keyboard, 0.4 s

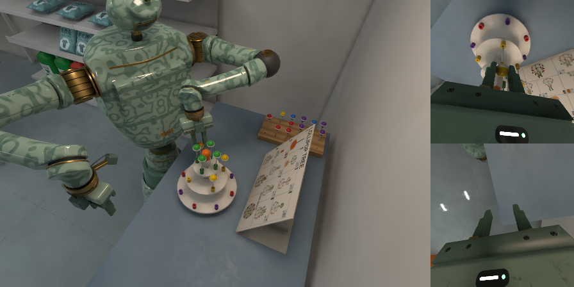R -307 610 306, 1 100 1, 93 0 -36, 45. L -52 676 599, 12 96 -27, 93 -2 36, 26. Base. Camera 892, 1 74 67, 100 -1 0

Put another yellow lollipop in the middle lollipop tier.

L> a1 f17 x3
